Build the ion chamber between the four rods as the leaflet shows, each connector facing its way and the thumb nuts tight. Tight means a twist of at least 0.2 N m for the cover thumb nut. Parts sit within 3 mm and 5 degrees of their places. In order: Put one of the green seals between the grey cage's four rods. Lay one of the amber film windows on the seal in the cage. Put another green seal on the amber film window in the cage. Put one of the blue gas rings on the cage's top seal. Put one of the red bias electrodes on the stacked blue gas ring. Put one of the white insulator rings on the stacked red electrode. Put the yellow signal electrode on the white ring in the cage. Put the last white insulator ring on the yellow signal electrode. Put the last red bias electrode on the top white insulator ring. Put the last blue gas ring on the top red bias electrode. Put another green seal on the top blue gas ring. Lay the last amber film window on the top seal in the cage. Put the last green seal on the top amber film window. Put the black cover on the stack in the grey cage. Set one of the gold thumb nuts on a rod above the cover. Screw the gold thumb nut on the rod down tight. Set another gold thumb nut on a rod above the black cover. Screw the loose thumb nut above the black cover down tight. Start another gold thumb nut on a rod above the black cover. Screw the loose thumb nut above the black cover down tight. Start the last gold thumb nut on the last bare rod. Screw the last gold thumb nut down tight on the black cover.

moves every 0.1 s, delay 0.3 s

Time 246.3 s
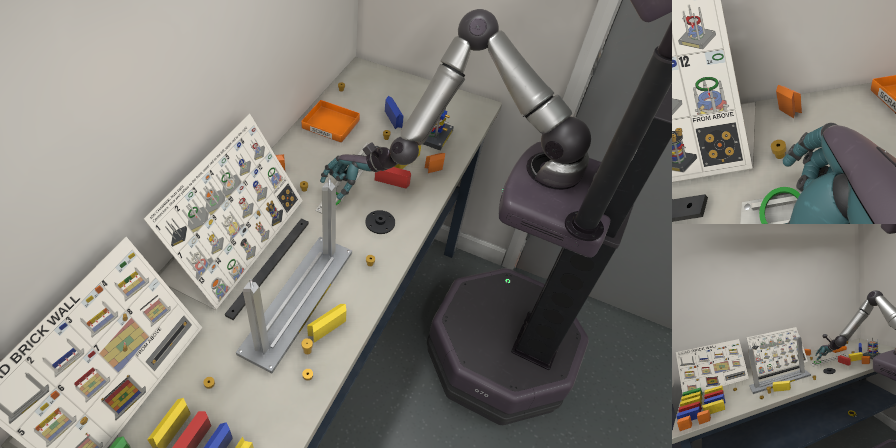C550 R495803538445573460440498580043t515508624i515586625m506544574r490540566l479539560e587703578

R501514500
hold
hold
Rt500506500i500495500
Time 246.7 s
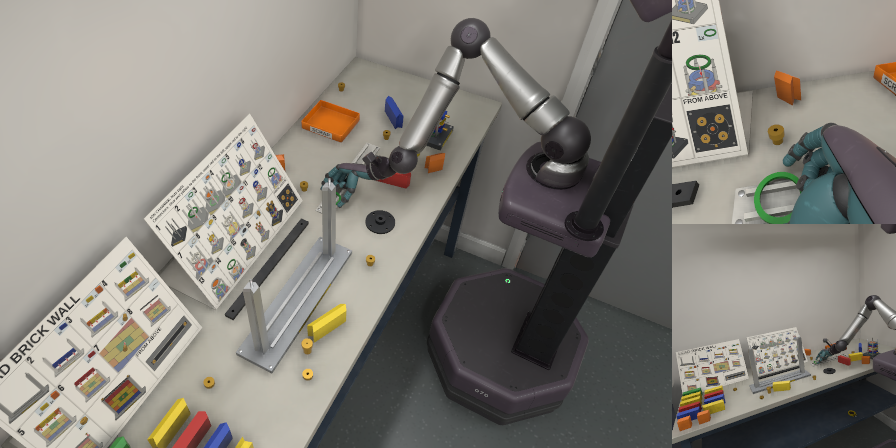C550 R496810538445573460440498580043t515508624i515586625m506544574r490540566l479539560e584710580

hold
Rt500506500i500495500
Rt500504500i500495500
Ri500495500
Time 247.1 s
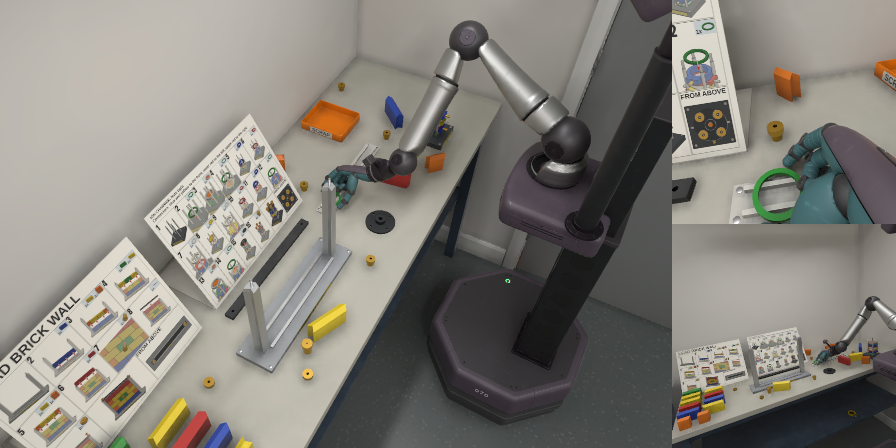C550 R496812538445573460440498580038t515511624i515584625m506544574r490540566l479539560e583712580

Rt500501500i500497500
Rt501506500i501494500m500500498r500500498l500500498
Rt501510499i501491499m500500497r500500497
Rt501509499m500500497r500500497l500500497
Rt500511498i500489498m500500497r500500497
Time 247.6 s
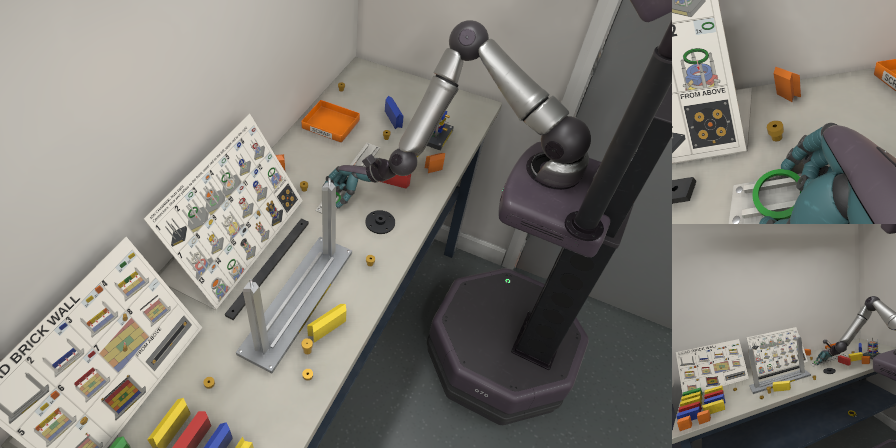C550 R496812538445573460440498580032t515514624i515579625m506544574r490540566l479539559e583712580

Rt500506499i500493499m500500497r500500497l501501498
Rt500504500i500496500m500500497r500500497l501501498
Rt500501500i500499500m500500497r500501498l500500498
Rl500500499
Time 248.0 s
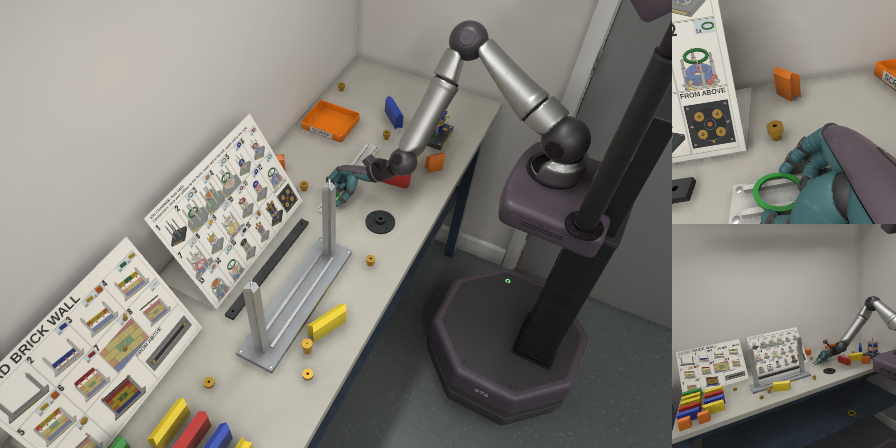C550 R496812538445573460440498580022t515521624i516572625m506544571r490540562l479540556e583712580

Rt499500500i500500501m500500501r500501501
R501497500i500501500m500500502r500500502l500500502
R501487500t500499500m500500503r500500503
R503475501500499500500m500500503r500500503l500499503
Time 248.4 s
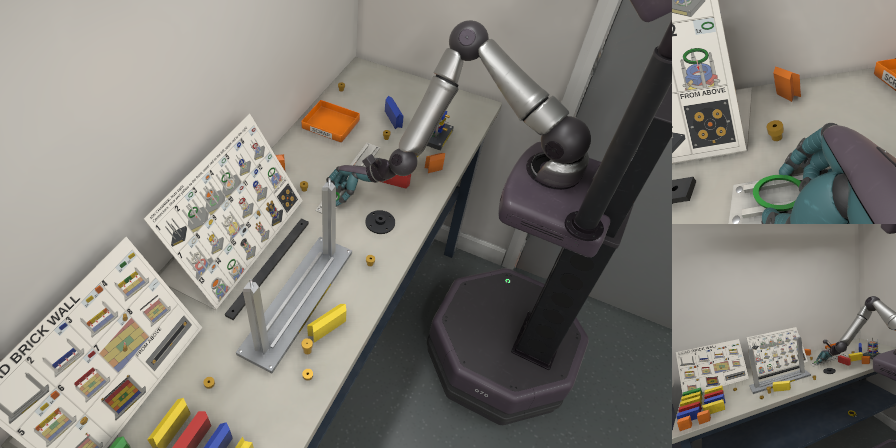C550 R496812538445573460440498580021t515522624i515571625m506544567r490541559l479540554e583712580

R511461504500497499500
R521452508501494497500m500500502r500500502
R533451514503490493500
R543455518505486490500l500500501
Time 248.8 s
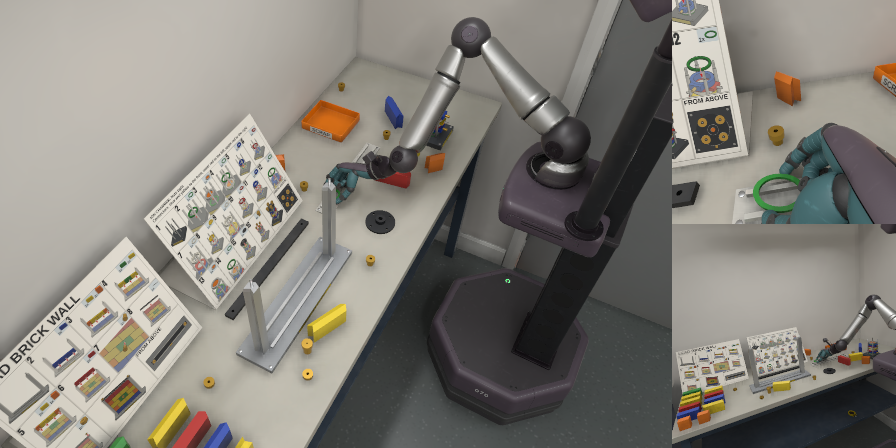C550 R496808538445573460440498580024t515520624i515573625m506544571r491541563l479540557e584709580

R548462519508483488500m500500501
R549468519509482487500i500499500
R547472518511481487500
R547474518512480488500
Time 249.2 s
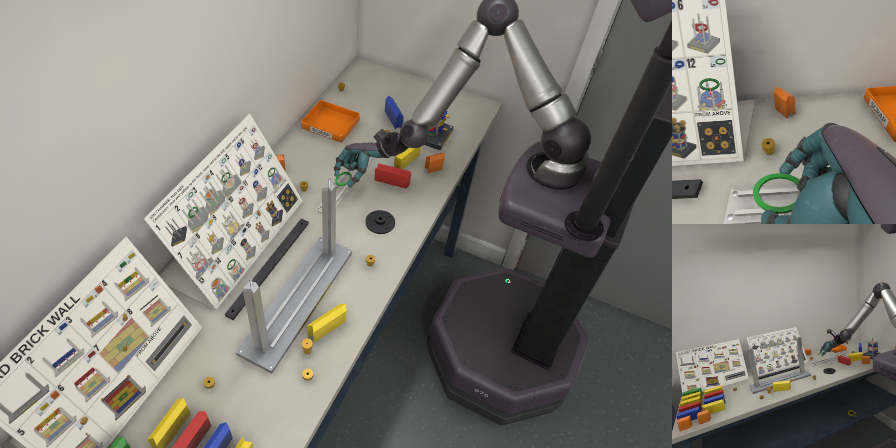C550 R506794542455578457432500573024t515520624i515573625m506544572r491541564l478539558e597691577

R548475518512480488500r500500501
R551475519512480489500m500500501
R556475521511482490500
R560475523509484491500
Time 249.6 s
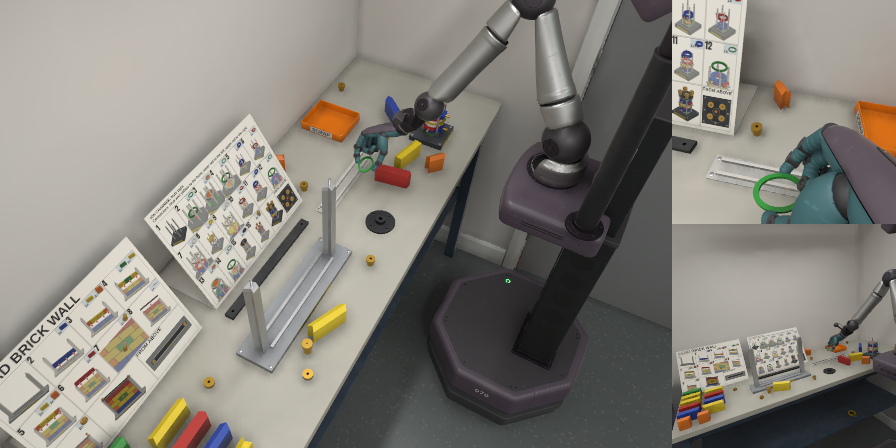C550 R521785547474588460419503558024t515520624i515573625m506543573r491541564l478539558e612674566

R560479529506489493500
R557484535501494495500e552493492
R551490546496500498500e547501506
R544494556491505501500e543508518
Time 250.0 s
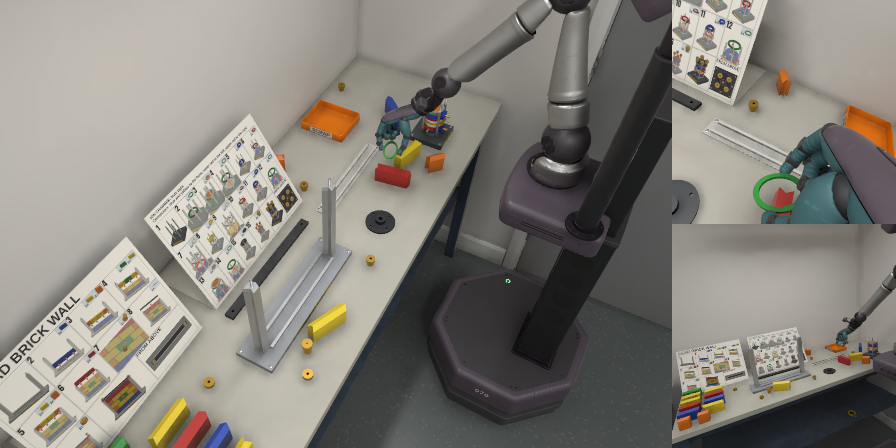C550 R538778554491594467410506542024t515520624i515573625m506543573r491541565l478539559e628665556

R538496561487510503500e540513527
R534497563484514505500
R532498561483517506500
R531499559483518507500
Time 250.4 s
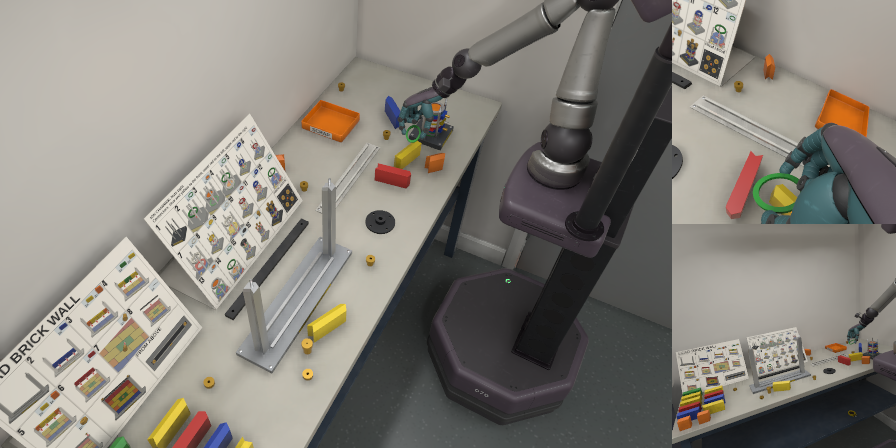C550 R554775568493593463410510542024t515520624i515573625m506543573r491541565l478539559e643664556

R531500560483518507500
R531501561484517507500
R530503561486514506500
R529505557489511505500
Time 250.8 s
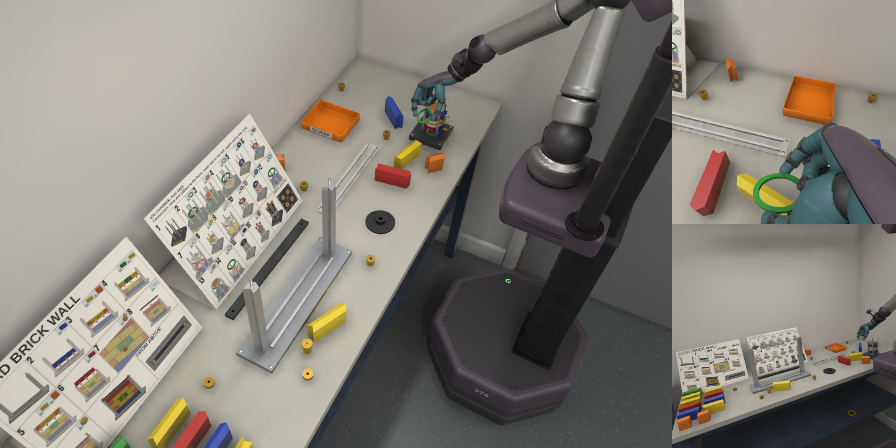C550 R564774586479584450417513555024t515520624i515573625m506543573r491541565l478539559e655670565

R524509547493507503500
R518512536496504502500
R511510522
R506506511499501500500
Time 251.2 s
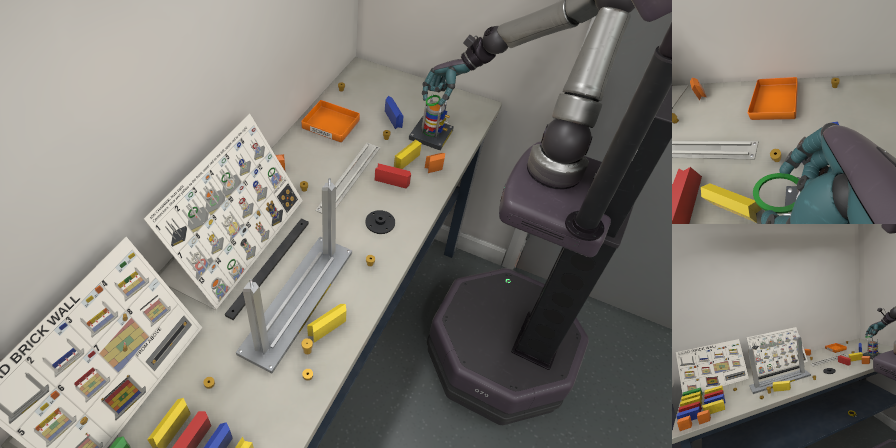C550 R572774604466574442425516565024t515520624i515573625m506543573r491541565l478539559e663677573

hold
hold
hold
hold
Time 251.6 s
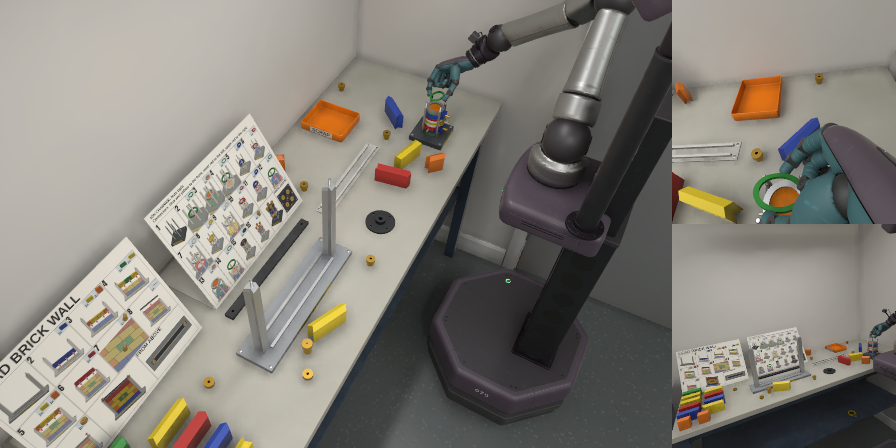C550 R576777612463572441427517566024t515520624i515573625m506543573r491541565l478539559e666682578

hold
R499499499
R499499498
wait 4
R501501498502500503500
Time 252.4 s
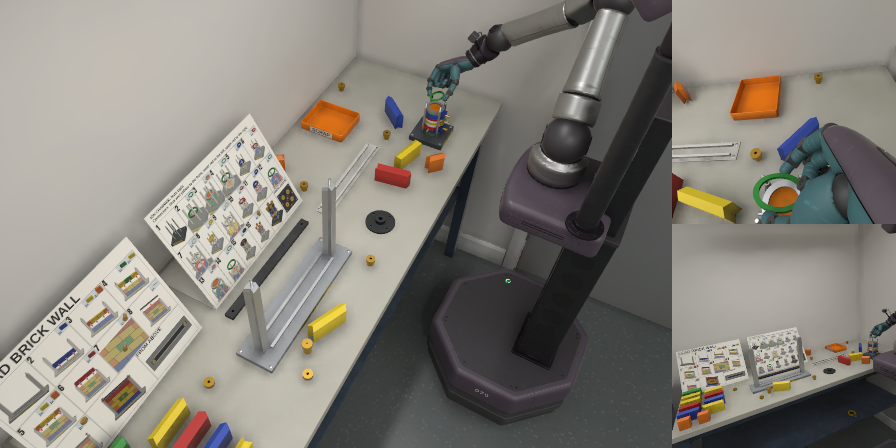C550 R576777612464572441427517566024t515520624i515573625m506543573r491541565l478539559e666682578

R501501498504500505500
R502502497505499507500
R502502497506499507500
R502504497508500509500
R502506497509500510500
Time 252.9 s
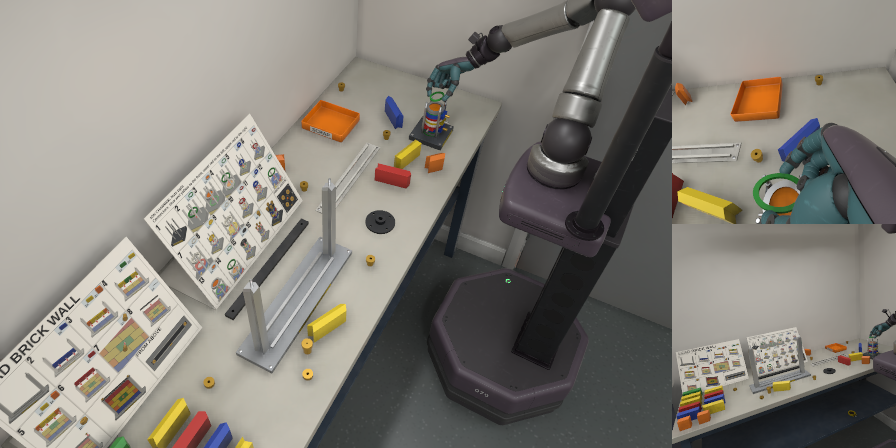C550 R576778611462572442427515566024t515520624i515573625m506543573r491541565l478539559e667683578

R502509498
R501511498504500505500
R500512499
R501512498
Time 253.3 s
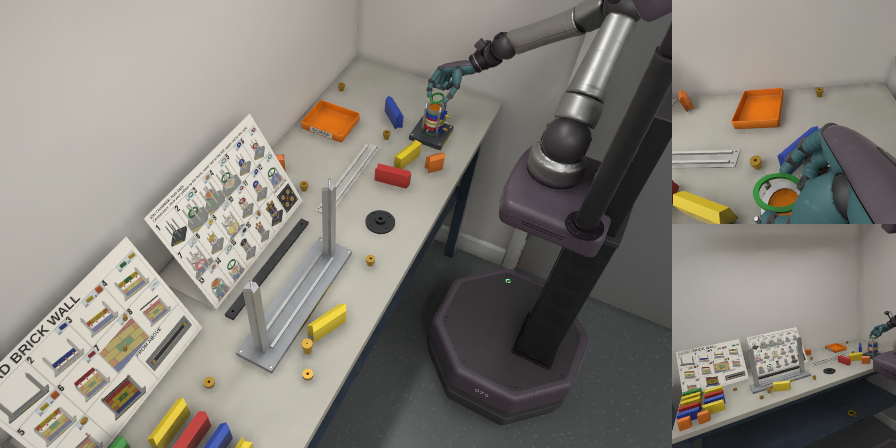C550 R576779611456573447425503567024t515520624i515573625m506543573r491541565l478539559e675688579

R501510499
R501508499
R500506499
hold
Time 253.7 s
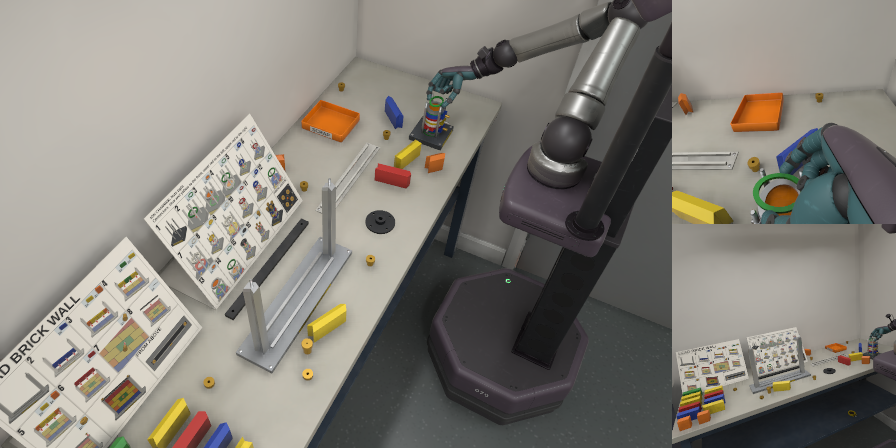C550 R576782611453573450425498566024t515520624i515573625m506543573r491541565l478539559e680693582

hold
R500501500
hold
R500500499
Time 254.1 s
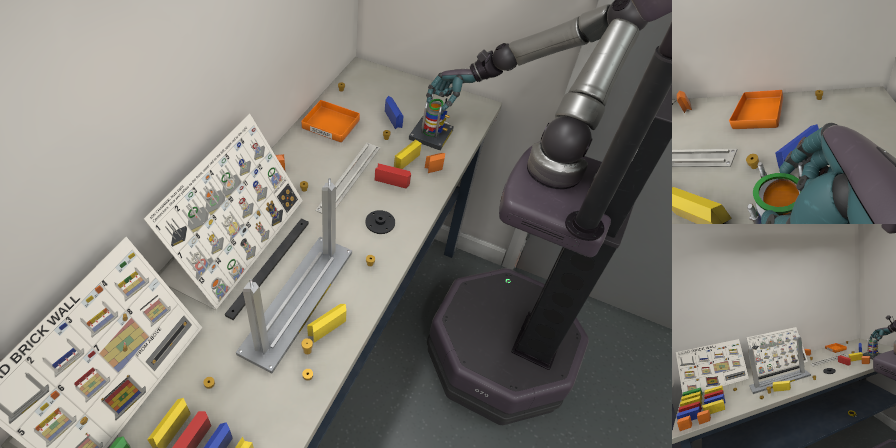C550 R576785611453573450425498567024t515520624i515573625m506543573r491541565l478539559e680695583

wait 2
Ri500499500
Rt500499500i500499500
Rt500498500i500502500
Rt500496500i500504500
Rt500490500i500511500
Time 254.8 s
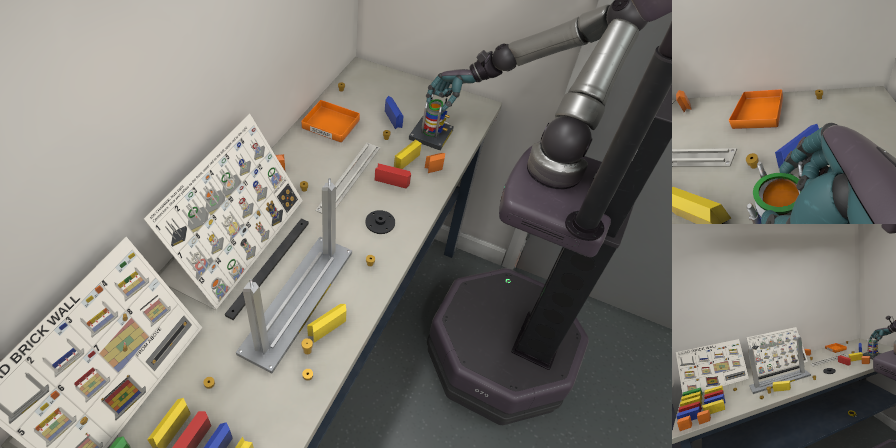C550 R576785611453573450425498567024t515520624i515574625m506543573r491541565l478539559e680695583

Ri500510500l500500501
Rm500500501
Ri500502500r500499501
hold
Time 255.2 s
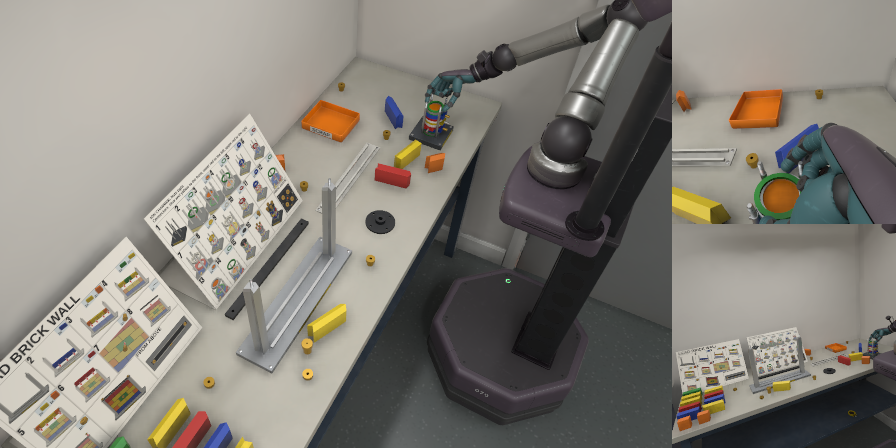C550 R576785611453573450425498567035t515512624i515582625m506543573r491541565l478539559e680695583

hold
R500495499l501500500
R500487499
R501479499
R501473499
R501471499
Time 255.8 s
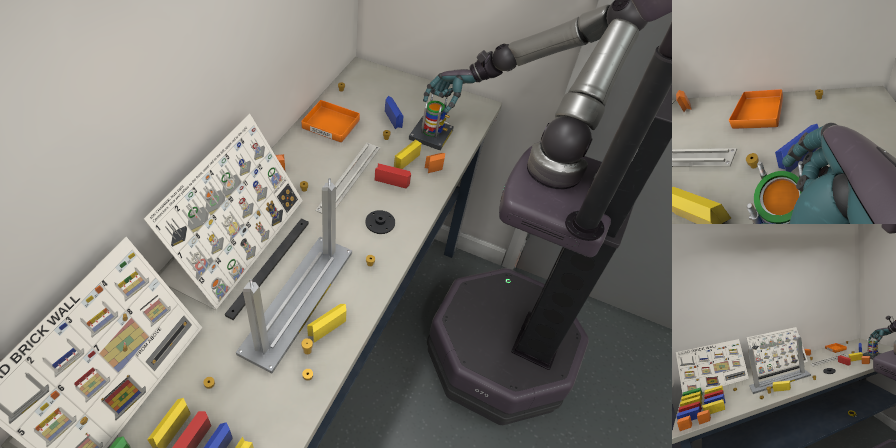C550 R576785611453573450425498567042t515508624i515586625m506543574r491540566l478539560e680695583

R500473499
R500479499
R500487499
hold
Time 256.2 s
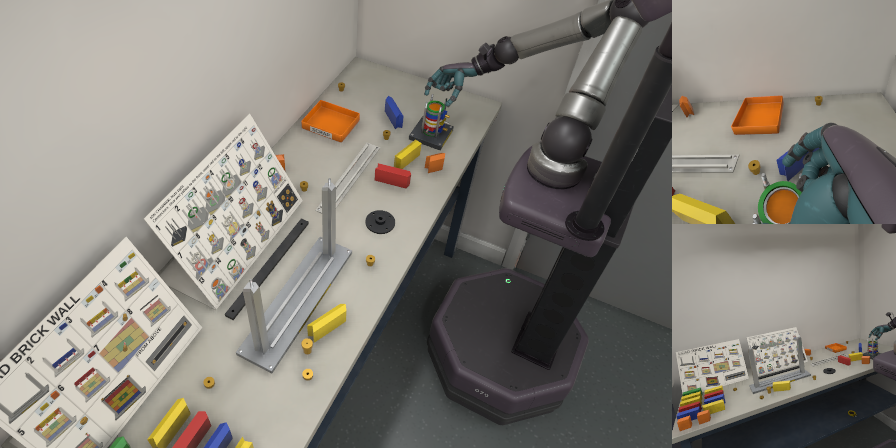C550 R576778611453573450425498567042t515508624i515586625m506543574r491540566l479539559e679690579

hold
hold
hold
hold
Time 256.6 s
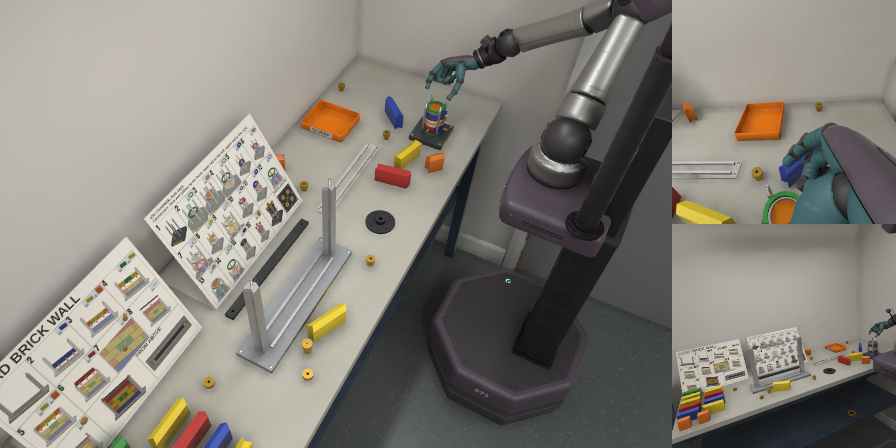C550 R576773611453573450425498567042t515508624i515586625m506543574r491540566l479539559e678686576

Rt500498501i501503501m500500504
Rt500492501i503509501m499502521
Rt500485500i506516500m499523542
Rt500483498i506515498m500555543
Ri505510498m501553527
Rm501535508
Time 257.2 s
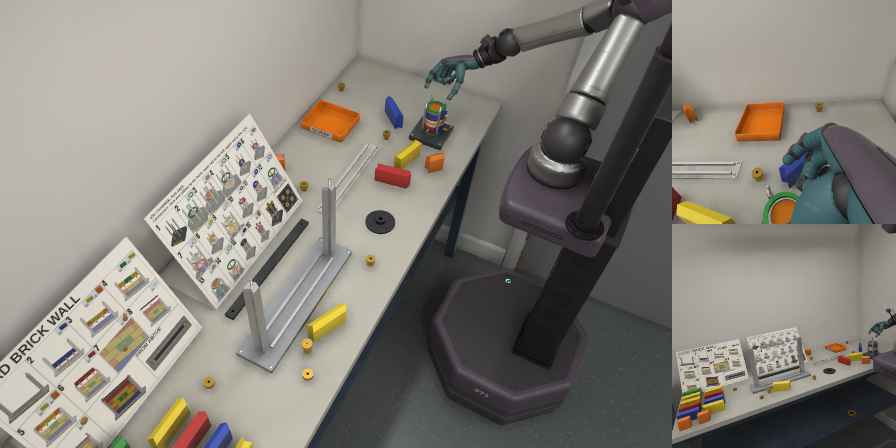C550 R576772611453573450425498567047t515505625i516590626m506543582r491540566l479539559e678686576

Rm501516500
hold
hold
hold
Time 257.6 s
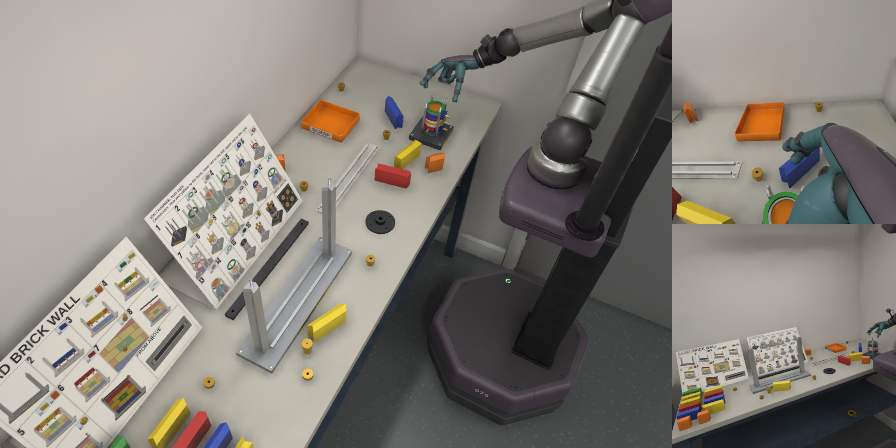C550 R576772611453573450425498567096t515489623i523605625m506598626r491540566l479539559e678686576

Rm500501500
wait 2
R490502491502499498500t500512501i500493501m500493499
R480504482504497496500t500517501i500488501m500488499
R466507470507495494500t500515501i500487501m500488500
R456510462509493493500t500513500i500488500m500487500
